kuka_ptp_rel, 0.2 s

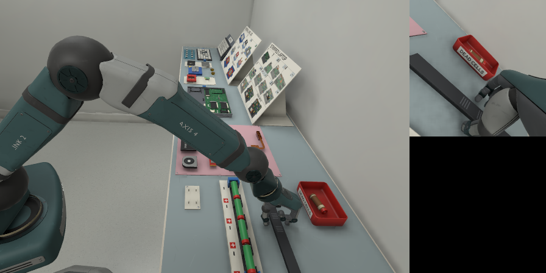R joints 24 35 93 15 -1, 654 -245 15, 0 -1 -100, 92 -39 0, 27, tips 15 18 124, 15 76 125, 7 44 74. Torso joints 476. Base. Camera 256 -519 555, 41 73 -55, 89 -45 7

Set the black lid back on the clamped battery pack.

GRIP(19.5)
SET_thumb({thumb_x -0.2, thumb_y 4.8, thumb_z 0.1})
SET_index({index_x -0.1, index_y -5.4, index_z -0.1})
